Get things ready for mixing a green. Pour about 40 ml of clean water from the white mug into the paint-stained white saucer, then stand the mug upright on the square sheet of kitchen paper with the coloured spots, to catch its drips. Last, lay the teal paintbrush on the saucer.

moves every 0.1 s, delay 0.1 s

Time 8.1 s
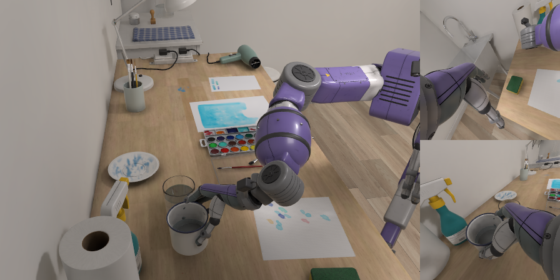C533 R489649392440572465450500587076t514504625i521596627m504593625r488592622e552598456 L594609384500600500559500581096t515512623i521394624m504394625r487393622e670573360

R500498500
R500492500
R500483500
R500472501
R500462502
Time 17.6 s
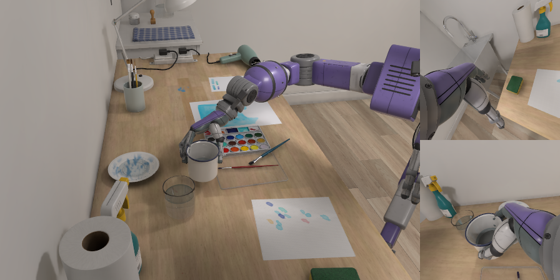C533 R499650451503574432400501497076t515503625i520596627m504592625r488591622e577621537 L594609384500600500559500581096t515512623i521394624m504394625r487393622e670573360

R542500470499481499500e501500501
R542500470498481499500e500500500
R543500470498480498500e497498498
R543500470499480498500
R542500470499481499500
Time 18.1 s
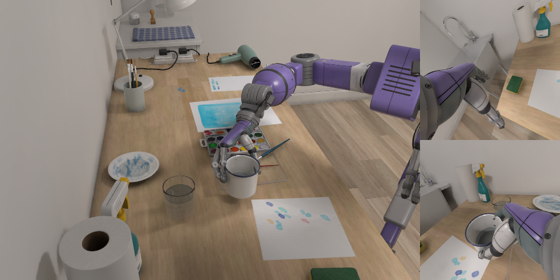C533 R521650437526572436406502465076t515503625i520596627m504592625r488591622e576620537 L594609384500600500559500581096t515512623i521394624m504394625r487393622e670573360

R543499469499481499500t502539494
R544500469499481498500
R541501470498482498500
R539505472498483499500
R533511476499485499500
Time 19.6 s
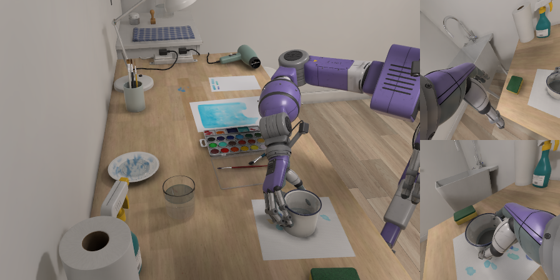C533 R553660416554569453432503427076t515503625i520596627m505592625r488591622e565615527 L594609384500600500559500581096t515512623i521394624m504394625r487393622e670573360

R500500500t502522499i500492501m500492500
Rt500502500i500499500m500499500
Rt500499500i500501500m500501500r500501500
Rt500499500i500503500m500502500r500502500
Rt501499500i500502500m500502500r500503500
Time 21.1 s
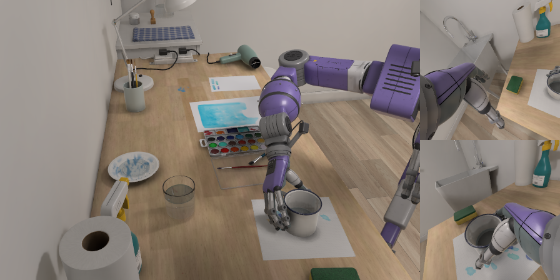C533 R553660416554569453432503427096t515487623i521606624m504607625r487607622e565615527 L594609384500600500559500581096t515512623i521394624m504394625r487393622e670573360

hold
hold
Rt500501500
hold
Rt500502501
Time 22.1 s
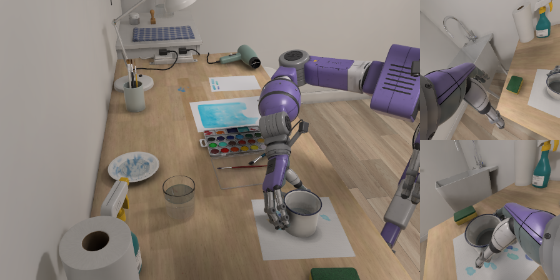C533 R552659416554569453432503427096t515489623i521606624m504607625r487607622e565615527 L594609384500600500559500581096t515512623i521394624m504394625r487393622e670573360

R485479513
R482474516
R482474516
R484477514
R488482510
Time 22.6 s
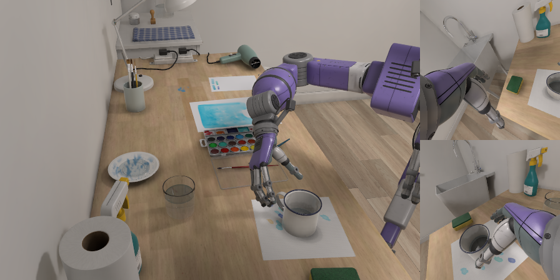C533 R544647424554569453432503427096t515488623i521606624m504607625r487607622e569617530 L594609384500600500559500581096t515512623i521394624m504394625r487393622e670573360

R493490506
R497495503
R499499501
hold
hold
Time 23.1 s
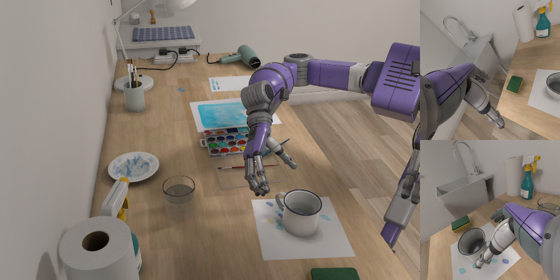C533 R541643426554569453432503427096t515488623i521606624m504607625r487607622e569618531 L594609384500600500559500581096t515512623i521394624m504394625r487393622e670573360

hold
hold
hold
hold
hold
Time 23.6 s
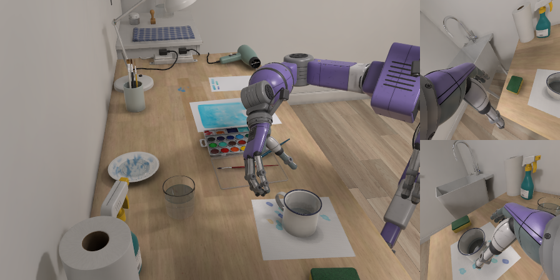C533 R541643426554569453432503427096t515488623i521606624m504607625r487607622e569618531 L594609384500600500559500581096t515512623i521394624m504394625r487393622e670573360

hold
hold
hold
hold
hold
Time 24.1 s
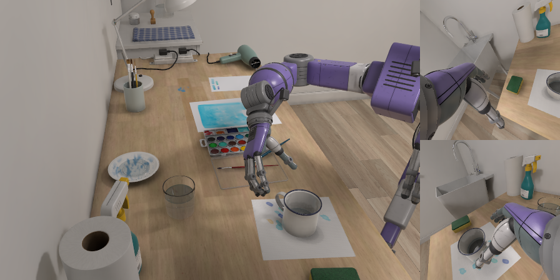C533 R541643426554569453432503427096t515488623i521606624m504607625r487607622e569618531 L594609384500600500559500581096t515512623i521394624m504394625r487393622e670573360

hold
hold
hold
hold
hold
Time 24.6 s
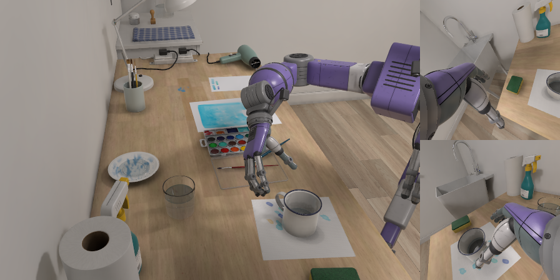C533 R541643426554569453432503427096t515488623i521606624m504607625r487607622e569618531 L594609384500600500559500581096t515512623i521394624m504394625r487393622e670573360

hold
hold
hold
hold
hold
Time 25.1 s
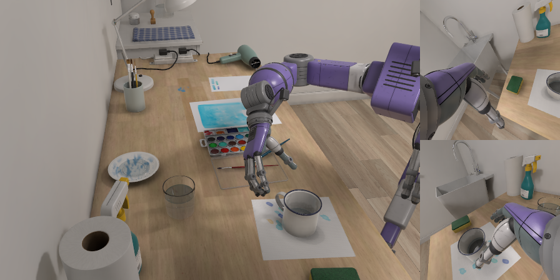C533 R541643426554569453432503427096t515488623i521606624m504607625r487607622e569618531 L594609384500600500559500581096t515512623i521394624m504394625r487393622e670573360

hold
hold
hold
hold
hold
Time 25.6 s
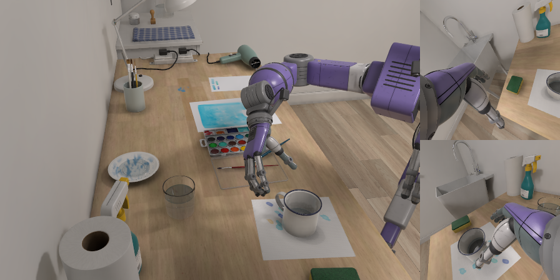C533 R541643426554569453432503427096t515488623i521606624m504607625r487607622e569618531 L594609384500600500559500581096t515512623i521394624m504394625r487393622e670573360

hold
hold
hold
hold
hold
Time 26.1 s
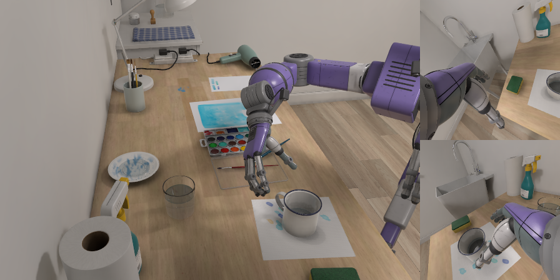C533 R541643426554569453432503427096t515488623i521606624m504607625r487607622e569618531 L594609384500600500559500581096t515512623i521394624m504394625r487393622e670573360

hold
hold
hold
hold
hold
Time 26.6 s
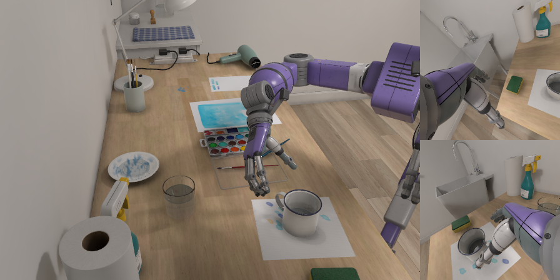C533 R541643426554569453432503427096t515488623i521606624m504607625r487607622e569618531 L594609384500600500559500581096t515512623i521394624m504394625r487393622e670573360

hold
hold
hold
hold
hold
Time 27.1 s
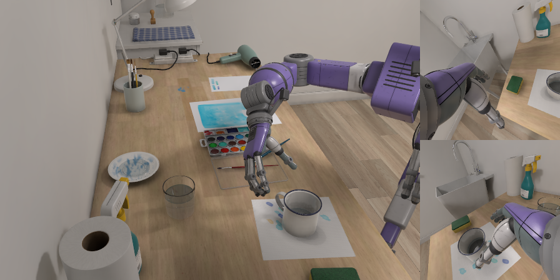C533 R541643426554569453432503427096t515488623i521606624m504607625r487607622e569618531 L594609384500600500559500581096t515512623i521394624m504394625r487393622e670573360

hold
hold
hold
Rm500498500
Ri498500500m499481499r500489501
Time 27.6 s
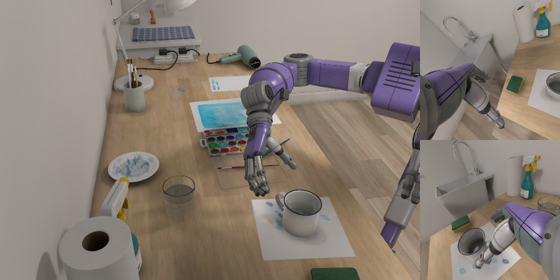C533 R541643426554569453432503427096t515488623i521606624m504607625r487607622e569618531 L594609384500600500559500581096t515512623i521394624m504394625r487393622e670573360

Ri496500500m500456485r500457494
Ri495499500m501444462r501440471
Ri496499500m502458456r503448447
Rm502481468r502475452
Rr501495473
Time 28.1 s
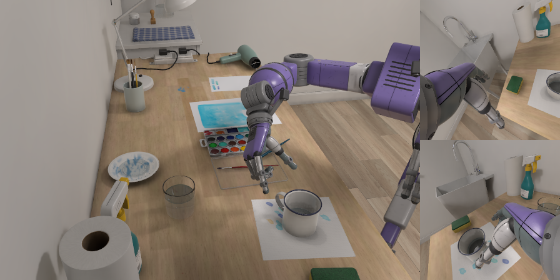C533 R541643426554569453432503427072t515488623i516605624m505545585r489541583e569618531 L594609384500600500559500581096t515512623i521394624m504394625r487393622e670573360

Rm500499494
Rm500500496r500500498
R500500501t500507502i500491502r500500499
R500501504501502500500t500513502i500485502m500500498
R501501508503505500500t500515500i500484497
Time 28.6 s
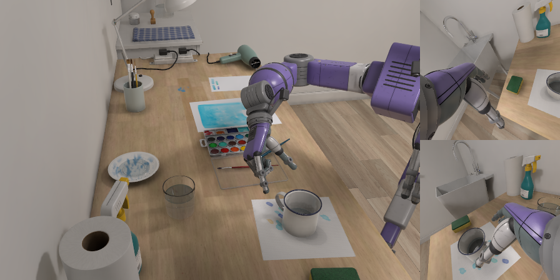C533 R541643426554570453432504427066t515491624i515601625m506543575r490540566e569618531 L594609384500600500559500581096t515512623i521394624m504394625r487393622e670573360

R501501512505508500500t500511498i500488493
R502502516506511500500t500508493i500489485
R502502521507513500500t500509488i501489486
R502503524509515500500t500510485i501490490e517502514
R502503524510516500500t500510488i501490496
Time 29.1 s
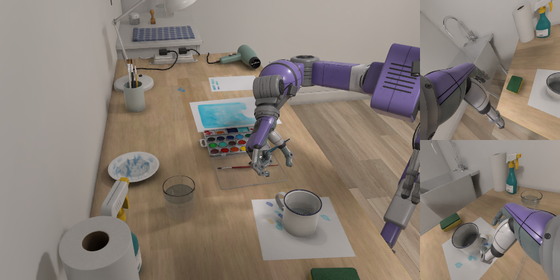C533 R541644435545575451419511443035t516511616i516577610m506543574r490540566e575621536 L594609384500600500559500581096t515512623i521394624m504394625r487393622e670573360

R502503524509515500500t501512493i501491499
R501503524509515500500t501510497i501492500
R502503524509515500500t502510499
R502503524509515500500t501507500i500495500
R502503524510516500500t501505500
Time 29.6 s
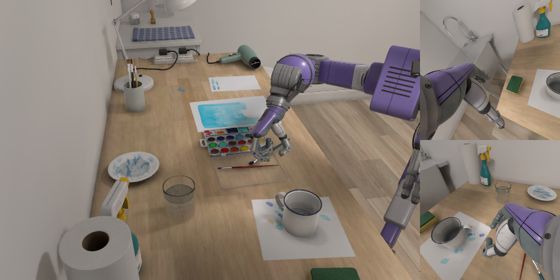C533 R542647450528584454405518476012t517528606i517565608m506543574r490540566e586622544 L594609384500600500559500581096t515512623i521394624m504394625r487393622e670573360

R502503523510516500500t499497500i500497499
R502503523509515500500t500503497i502491496m500500498r500500498
R502503524509515500500t500501500i500499500m500501500r500500499
R502503523510515500500m500500501r500500501
R501503523510516500500t500501501i499504502r500500501e502492503
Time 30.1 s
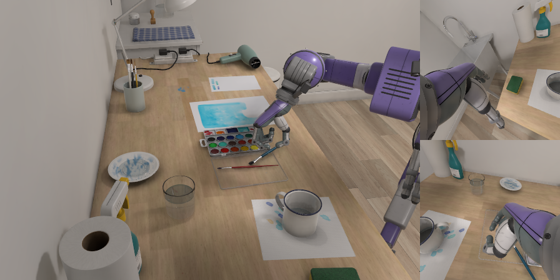C533 R542648464515591462402519508007t517530606i518561607m506544574r490540565e590622546 L594609384500600500559500581096t515512623i521394624m504394625r487393622e670573360

R501503523510516500500e501490503
R502504523509515500500i500501500
R502504523509515500500
R501503523510515500500
R501503523510516500500
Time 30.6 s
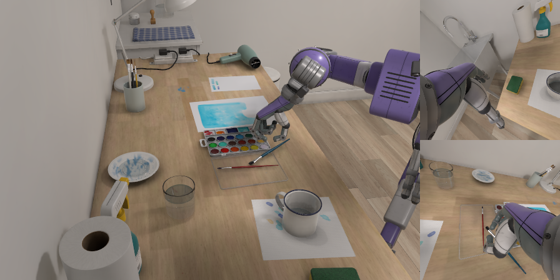C533 R542650476506596474408516537007t517531606i518563608m506543574r490540566e591619547 L594609384500600500559500581096t515512623i521394624m504394625r487393622e670573360

R501503523509516500500
R501505522509516500500
R501509518510515499500
R501512513510515500500e487485495
R500516507508513500500e484482492
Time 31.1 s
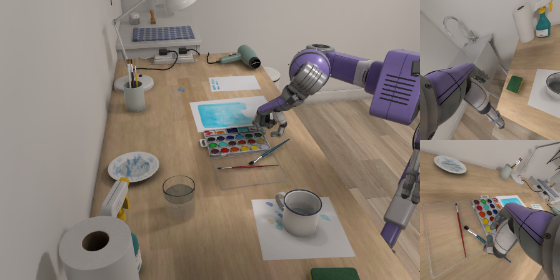C533 R543654488501600490424507564007t517531606i518563608m506543574r490540566e589616546 L594609384500600500559500581096t515512623i521394624m504394625r487393622e670573360

R500518502507511500500e482486491
R500515500505508500500e484494489
R500510500503505500500
R500504500501503500500
hold
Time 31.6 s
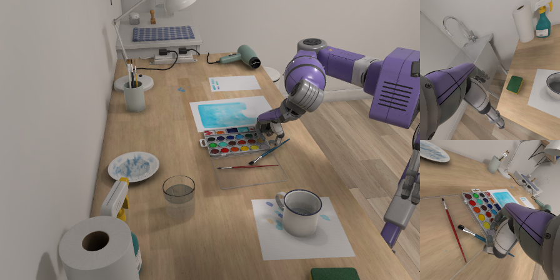C533 R543661490499600500436500576007t517531606i518563608m506543574r490540566e581610542 L594609384500600500559500581096t515512623i521394624m504394625r487393622e670573360

hold
R500502500
R500507500
R500512500
R500517499
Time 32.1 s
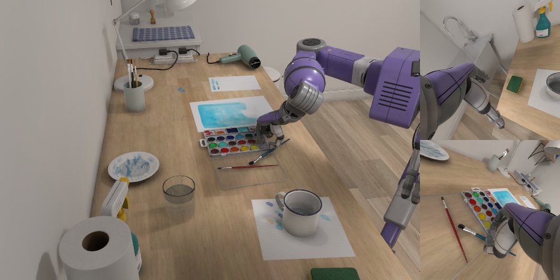C533 R543663489500600500436500577007t517531606i518563608m506543574r490540566e581610542 L594609384500600500559500581096t515512623i521394624m504394625r487393622e670573360

R500519500
R500516500
R500511500
R500505500
hold
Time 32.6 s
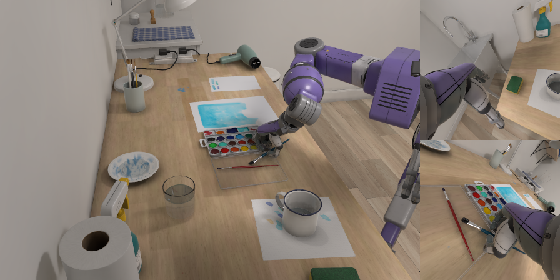C533 R543671489500600500436500577007t517531606i518563608m506543574r490540566e579610541 L594609384500600500559500581096t515512623i521394624m504394625r487393622e670573360

hold
Rt500502500i500497500
Rt500505500i500495500
hold
Ri500495500
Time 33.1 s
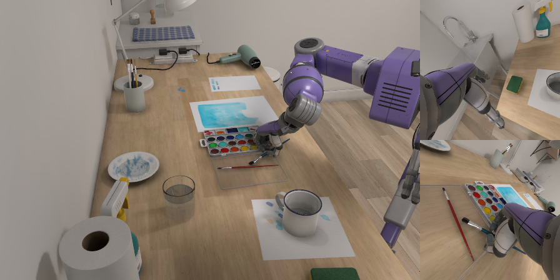C533 R543671489500600500436500577002t517534606i518560608m506543574r490540566e579610541 L594609384500600500559500581096t515512623i521394624m504394625r487393622e670573360

Ri500495500
Rt500501500i501495500
Rt500501500i501495499
Rt500498500i500499499
Rt500501499i500497498m500500498r500500498
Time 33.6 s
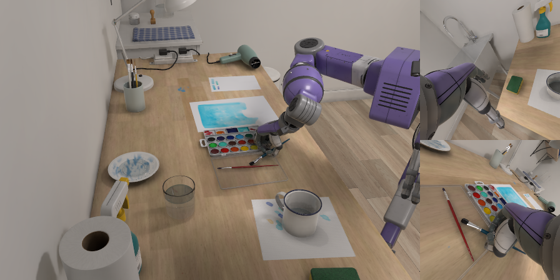C533 R543671489500600500436500577000t517536607i519555608m506543574r490540566e580610541 L594609384500600500559500581096t515512623i521394624m504394625r487393622e670573360

Rt501503498m500500497r500500497
Rt501504498i501496498m500500497r500500497
Rm500500497r500500497
Rm500500497r500500497
Rm500500497
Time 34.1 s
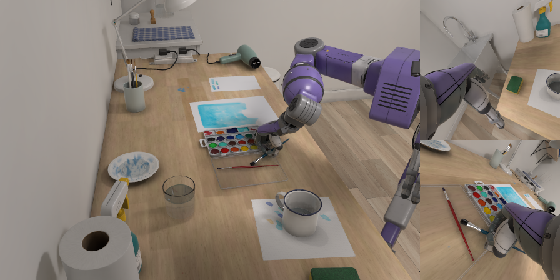C533 R543671489500600500436500577000t518535606i519554607m506543570r490540562e580610541 L594609384500600500559500581096t515512623i521394624m504394625r487393622e670573360

Rm500500497r500500497
R500500500
R500497500m500500497r500501498
R500494500
R500491500t500503499m500501498r500501499
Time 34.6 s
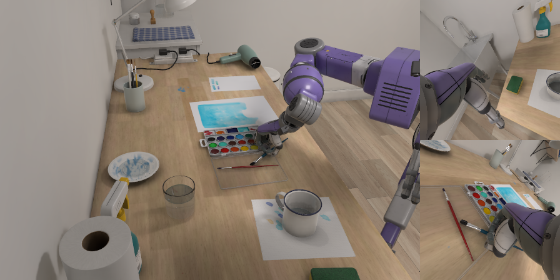C533 R543670489500600500436500577000t518538605i520551606m506543566r490541559e580610541 L594609384500600500559500581096t515512623i521394624m504394625r487393622e670573360

R500490500i500498500r500501499
R500486500m500501499r500501499
R500483500
R500485500t500503499i500497499
R500489500e500498500
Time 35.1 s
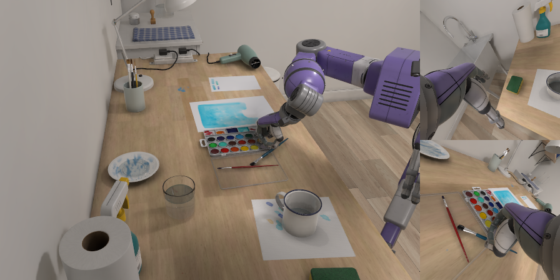C533 R543663489500600500436500577000t518539605i519551607m506544564r490542557e581611542 L594609384500600500559500581096t515512623i521394624m504394625r487393622e670573360

R500494500t500501500i500499500e500495501
Rt500501500m500500502r500500501e500499500
R500500500t500502500m500500503r500499502
Ri500498499
Rm500500502r500500502
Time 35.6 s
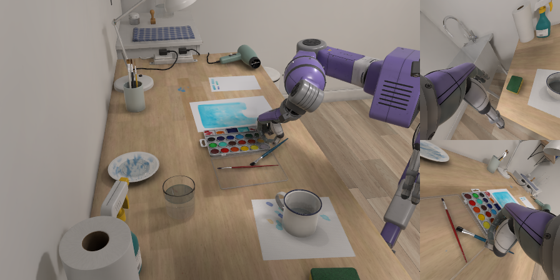C533 R543661489500600500436500576000t517539606i519551607m506544566r490542559e581611542 L594609384500600500559500581096t515512623i521394624m504394625r487393622e670573360

Rr500500501
Rt500500499i500501500m500500502r500500502
Rt500495501i499507500m500500502r500499504
Rt500492501i498511500m500500502r500499505
Ri498510500m500500502r500499505
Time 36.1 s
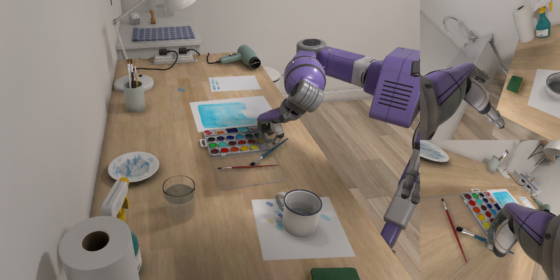C533 R543661489500600500436500577000t517537606i519554607m507544569r490541562e581610542 L594609384500600500559500581096t515512623i521394624m504394625r487393622e670573360

Ri499506500m500500502
Rt500499499m500500502r500500501
Ri500501500m500500502
R500501500m500500502
R500506499500498500500m500500502
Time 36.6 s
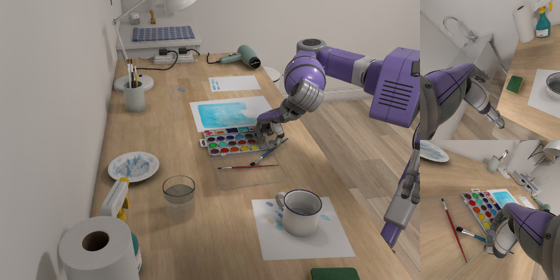C533 R543661489500600500436500577007t517531606i518563607m507544572r490540566e581610542 L594609384500600500559500581096t515512623i521394624m504394625r487393622e670573360

R500512499500495500500
R501518499500495500500m500500502
R501522499500496499500
R500519499500497500500
R500513500
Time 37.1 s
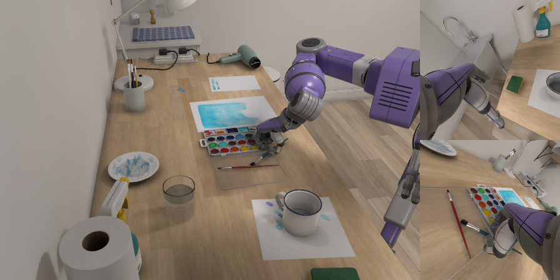C533 R543669489500600500430500572007t517531606i518563608m507544574r490540566e581610542 L594609384500600500559500581096t515512623i521394624m504394625r487393622e670573360

R500506500
R500502500
hold
Rt500502500i500498500
Rt500505500i500495500
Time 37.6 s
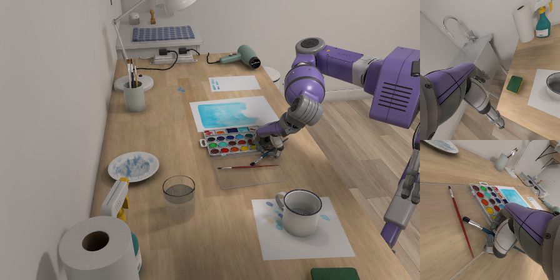C533 R543672489500600500430500571007t517531606i518563608m507544574r490540566e581610542 L594609384500600500559500581096t515512623i521394624m504394625r487393622e670573360

hold
Ri500495500
Ri500495500
Ri500495500
Rt500501500i501495500
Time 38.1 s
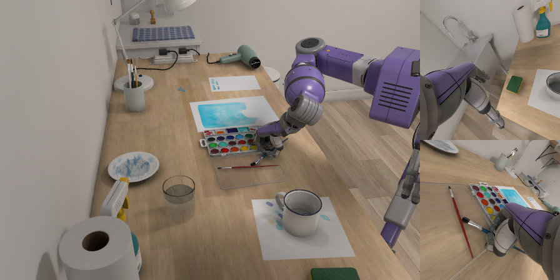C533 R543672489500600500430500571000t517536606i518556608m507544574r490540566e581610542 L594609384500600500559500581096t515512623i521394624m504394625r487393622e670573360

Rt500499499i500499499m500500499
Rt501502498i501498497m500500497r500500497
hold
Rt501505498i501496498m500500497r500500497
Rt500504499i500496499m500500497r500500497
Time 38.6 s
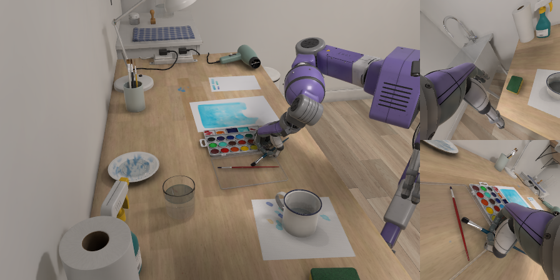C533 R543672489500600500430500571000t518535606i519555607m507544572r490540563e581610542 L594609384500600500559500581096t515512623i521394624m504394625r487393622e670573360

Rm500500497
Rm500500497r500500497
R500498500m500500497r500501497
R500497500
R500495500m500500497r500501498
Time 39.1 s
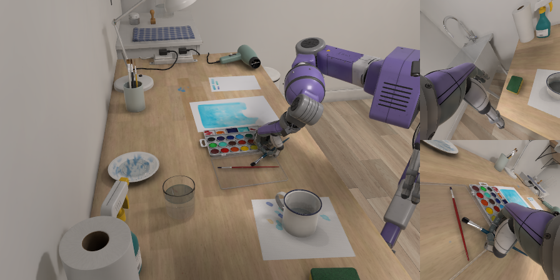C533 R543671489500600500430500571000t518535606i519555608m507544567r490541559e581610542 L594609384500600500559500581096t515512623i521394624m504394625r487393622e670573360

R500494500
R500493500
R500491500
R500490500
R500490500
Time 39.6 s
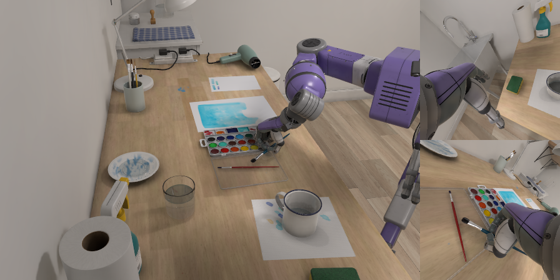C533 R543667489500600500430500571000t518535606i519555608m507544565r490542558e582611543 L594609384500600500559500581096t515512623i521394624m504394625r487393622e670573360

R500490500
R500490500e500496500
R500491500
R500493500
R500495500
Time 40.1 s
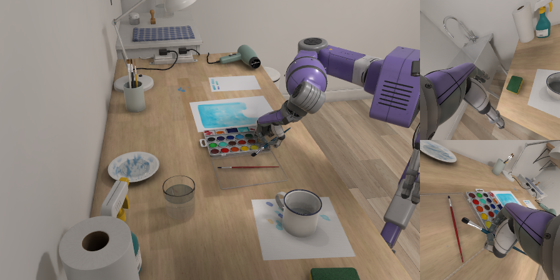C533 R543662489500600500430500571000t518535606i519555608m507544565r490542558e582610543 L594609384500600500559500581096t515512623i521394624m504394625r487393622e670573360

hold
hold
hold
R493500498500499500500
R484500496500497501500
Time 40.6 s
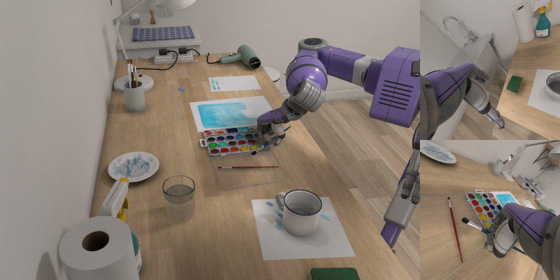C533 R543661489500600500430500571000t518535606i519555608m507544565r490542558e582610543 L594609384500600500559500581096t515512623i521394624m504394625r487393622e670573360

R474500494500495501500
R466499493500493502500
R457499491500492503500
R452499489500491504500
R450499489500490504500
